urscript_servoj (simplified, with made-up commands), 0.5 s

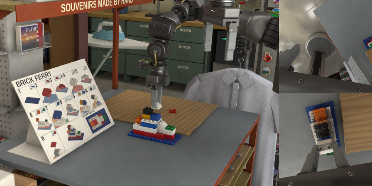R joints 112 57 -124 110 -72 6 4, 464 -422 139, 0 0 -100, -68 -73 0, 30. L joints 155 -7 -136 95 -26 60 -159, 457 5 427, 0 0 -100, 0 -100 0, 110. Torso joints 756. Base. Camera 992 965 639, -30 -91 -30, -95 30 3
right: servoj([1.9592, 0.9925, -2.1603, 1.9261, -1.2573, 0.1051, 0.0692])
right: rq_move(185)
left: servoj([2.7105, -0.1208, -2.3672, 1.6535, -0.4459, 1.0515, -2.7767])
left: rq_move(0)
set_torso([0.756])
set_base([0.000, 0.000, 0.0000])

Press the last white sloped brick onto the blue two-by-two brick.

right: servoj([1.9163, 0.9874, -2.1634, 1.9067, -1.2270, 0.0779, 0.0575])
right: rq_move(213)
left: servoj([2.7109, -0.1203, -2.3669, 1.6545, -0.4459, 1.0510, -2.7764])
set_base([0.000, 0.000, 0.0007])
